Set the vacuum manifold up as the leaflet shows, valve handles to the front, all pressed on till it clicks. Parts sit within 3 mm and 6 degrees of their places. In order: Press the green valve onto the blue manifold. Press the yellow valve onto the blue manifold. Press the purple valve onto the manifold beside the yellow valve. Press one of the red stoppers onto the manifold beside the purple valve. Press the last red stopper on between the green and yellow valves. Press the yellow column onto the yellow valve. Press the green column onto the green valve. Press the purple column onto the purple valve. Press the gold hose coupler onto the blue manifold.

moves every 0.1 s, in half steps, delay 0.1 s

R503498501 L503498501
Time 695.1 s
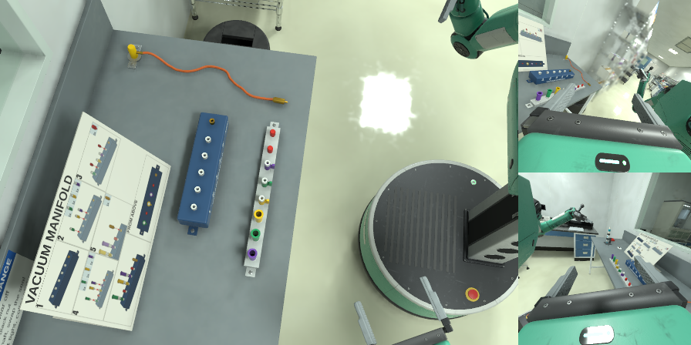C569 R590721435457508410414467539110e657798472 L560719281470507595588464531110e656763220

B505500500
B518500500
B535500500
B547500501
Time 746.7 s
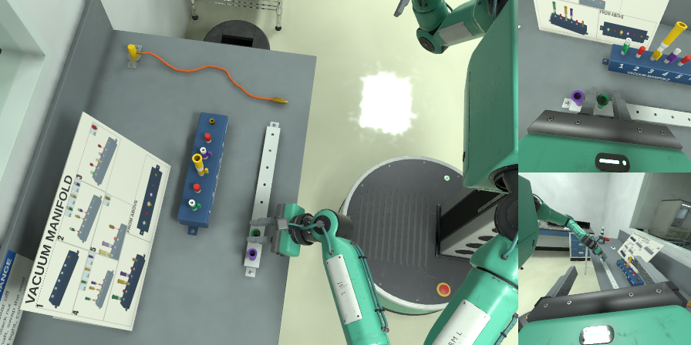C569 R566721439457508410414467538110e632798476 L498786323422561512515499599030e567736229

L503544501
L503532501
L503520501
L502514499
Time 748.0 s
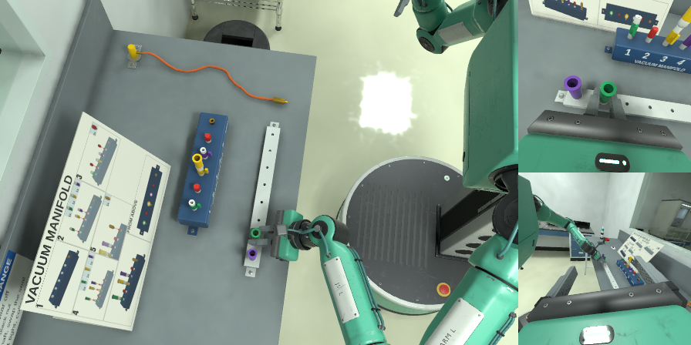C569 R566721439457508410414467538110e632798476 L498797323422561512515500599018e567741230

L500474500e495486498
L494448502e491474495
L473426508e481468502
L449418513
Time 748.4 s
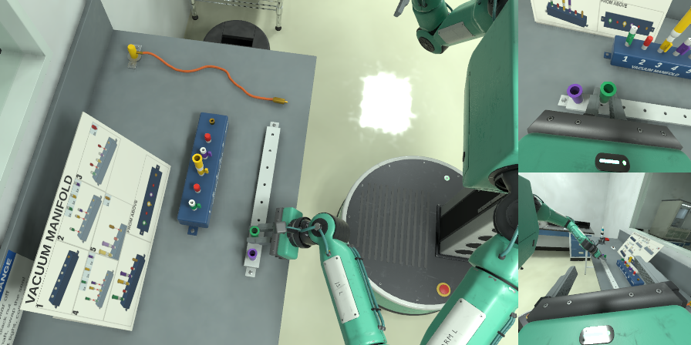C569 R566721439457508410414467538110e632798476 L497790323422561512515500599018e566738230

L427420523
L418434531
L409448542
L409460546
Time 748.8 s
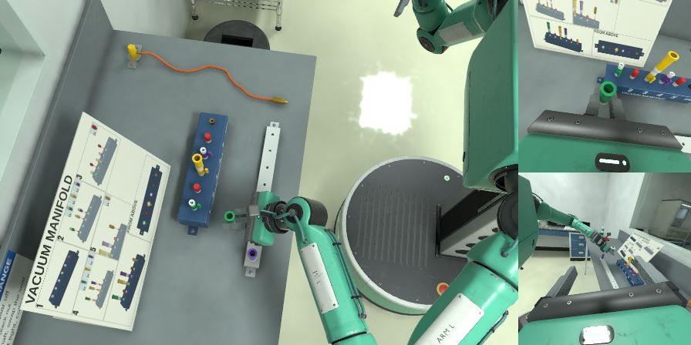C569 R566721439457508410414467538110e632798475 L481775329422561512515500599018e558733234

L416474547
L427488543
L445498533
L466502521
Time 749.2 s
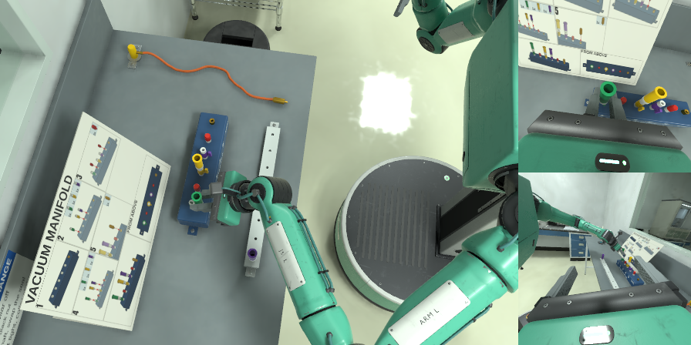C569 R566721439457508410414467538110e632798475 L464771338422561512515500599018e547733246

L484502509
hold
hold
L502498499
hold
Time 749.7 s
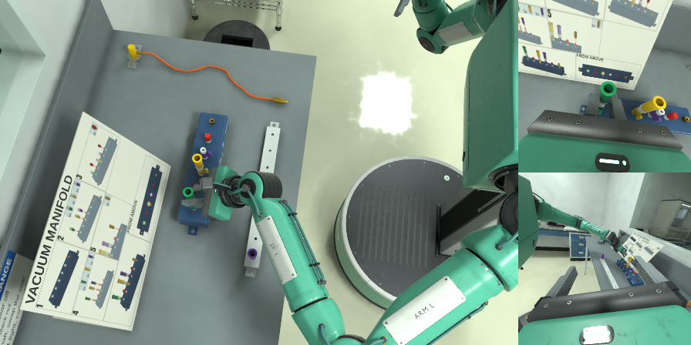C569 R566721439457508410414467538110e632798475 L460772340422561512515500599018e544734250

hold
hold
hold
L501498497
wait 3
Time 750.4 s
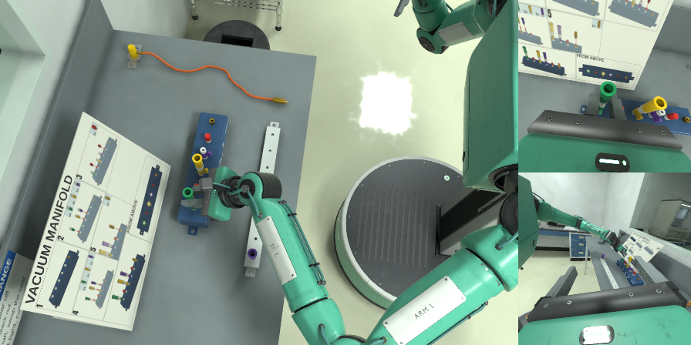C569 R566721439457508410414467538110e632798475 L460772340422561512515500599018e544734250

L503506501
L503516501502500499500
L502520499
L502520499
L502522499
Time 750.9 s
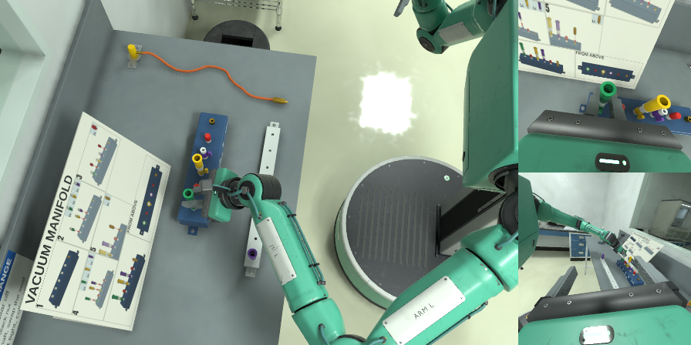C569 R566721439457508410414467538110e632798475 L460775340422561512515499599018e544735250

L500524500
L500524500
L500532500
L499534498
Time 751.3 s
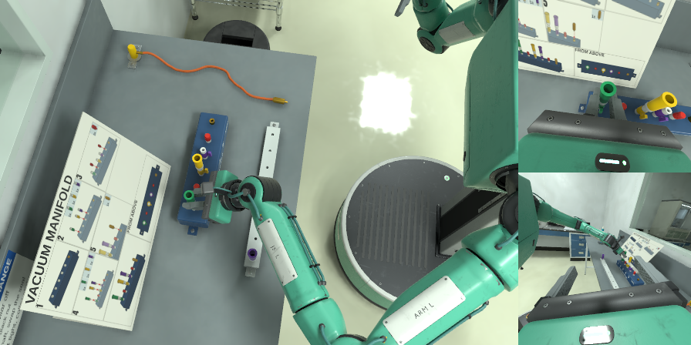C569 R566721439457508410414467538110e632797475 L460777340421560513515499599018e545737250

L499530498
L501514497
L501498497
L501494497
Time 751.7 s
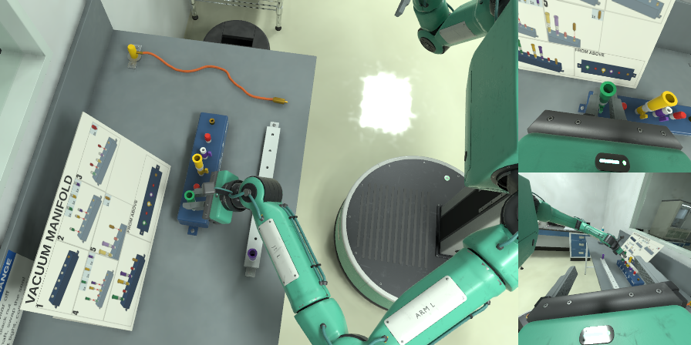C569 R566721439457508410414467538110e632798475 L460777340421560513515499599018e545737250

hold
hold
hold
L502494499
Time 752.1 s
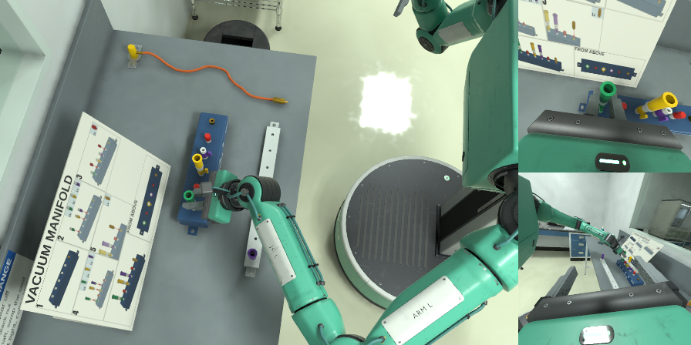C569 R565721439457508410414467538110e632798476 L460777340422561513515498599018e545736250

hold
L502496499e496494502
L502504499
L502512499
L502508499
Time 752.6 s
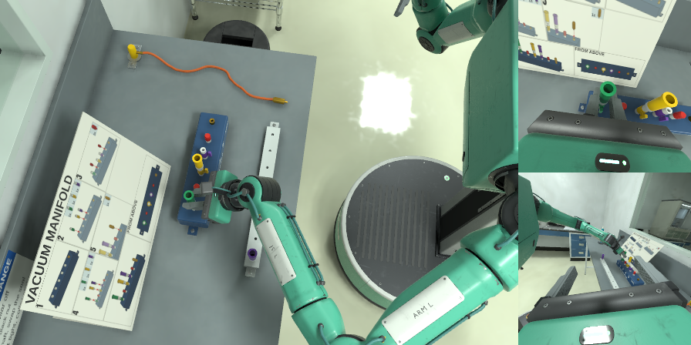C569 R566721439457508410414467538110e632798476 L460777340422561513515499599018e544735250

L501504497499500498512
L501502497499500498500
L502498499
hold
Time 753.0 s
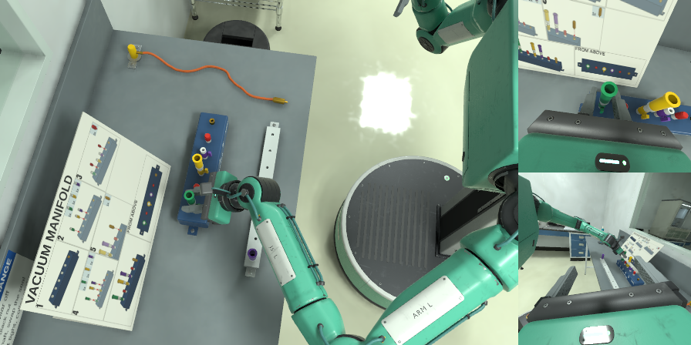C569 R565721439457508410414467538110e632798476 L460778340422561512515499599030e545736250

L506494499
L524482496
L548466490
L573452481
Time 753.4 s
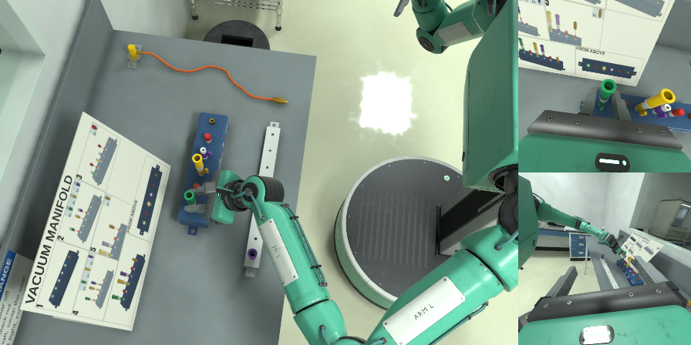C569 R565721439457508410414467538110e632798476 L463776339422561512515499599030e545735249

L588450472
L591470454
L585498439
L574526424
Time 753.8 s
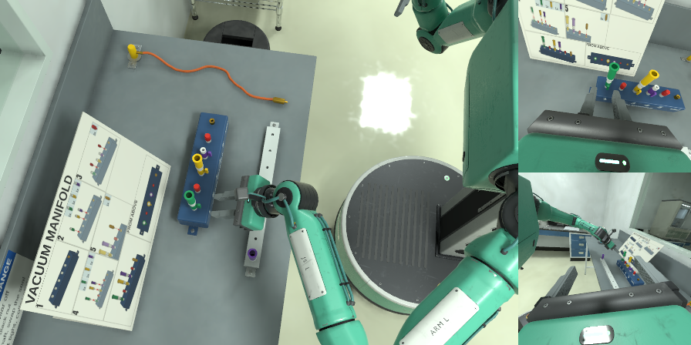C569 R566721439457508410414467538110e632798476 L480768332422561512515499599030e552731239

L562546421500500500500
L551554426
L540550437
L530538454
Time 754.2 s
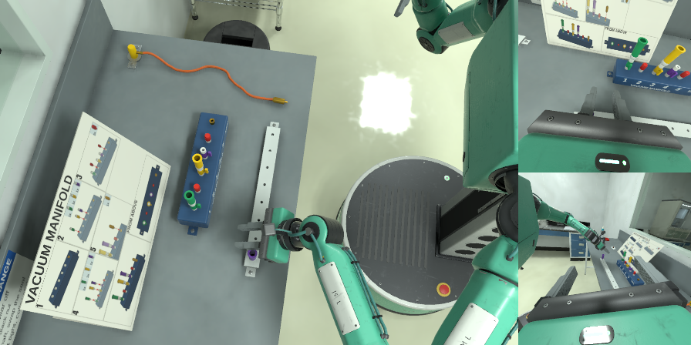C569 R566721439457508410414467538110e632798476 L492777317422561512515499599030e568730226

L525524472
L514512487
hold
L502498499
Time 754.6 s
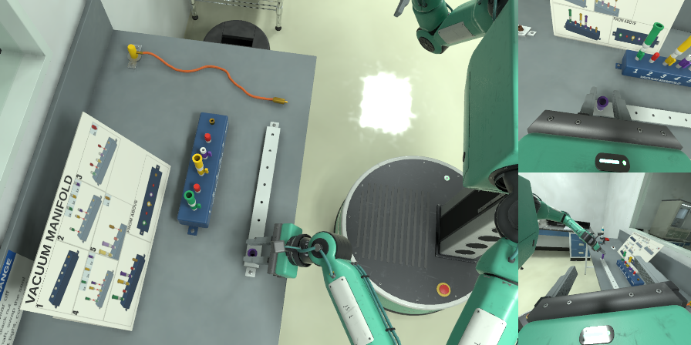C569 R566721439457508410414467538110e632798476 L496782311422561512515499599030e575729221

hold
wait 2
L501516502
L501534502
L503546501
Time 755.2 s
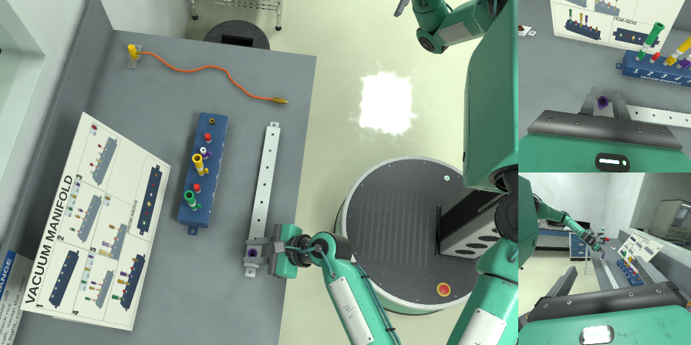C569 R566721439457508410414467538110e632798476 L496783311422561512515499599030e575729221

L503548501
L503544501
L503532501
L502522499
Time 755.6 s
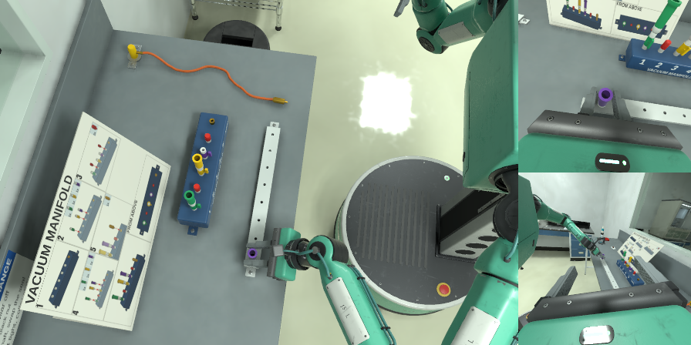C569 R566721439457508410414467538110e632798476 L496793311422561512515499599030e574733223

L502512499
L503506501
L503502501
hold
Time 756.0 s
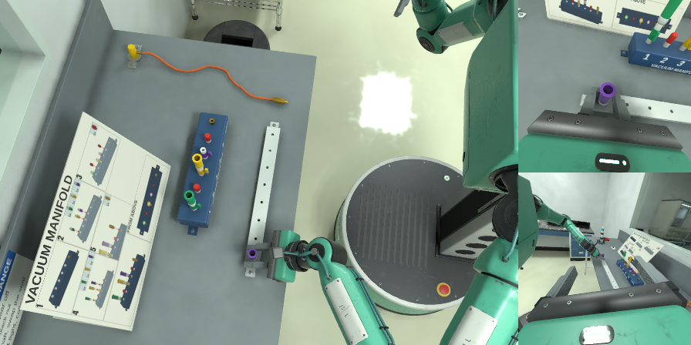C569 R566721439457508410414467538110e632798476 L496797311422561512515499599030e574735223

hold
L502498499501500502470
hold
hold
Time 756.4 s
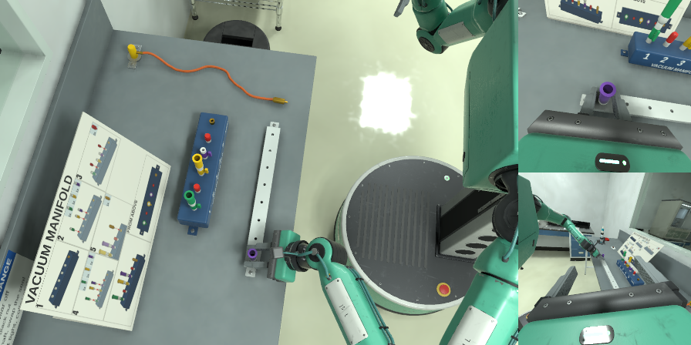C569 R566721439457508410414467538110e632798476 L496797311422561512515499599021e574735223

hold
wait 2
L501476502e494486501
L499452503
L496428511
